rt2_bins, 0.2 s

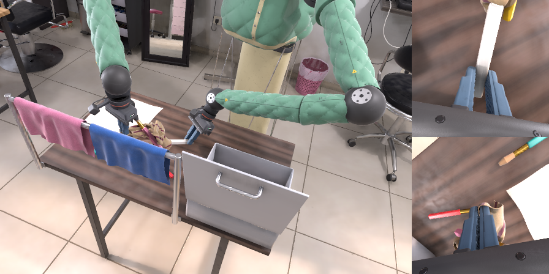R 855 -34 931, -2 1 -100, -6 -100 0, 2. L 625 74 792, 48 -22 -85, -41 -91 0, 15. Camera 1330 587 1653, -62 -38 -69, -60 80 10

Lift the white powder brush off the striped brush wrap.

0 119 132 125 128 128 128 255 128 128 128 128 128 128 236
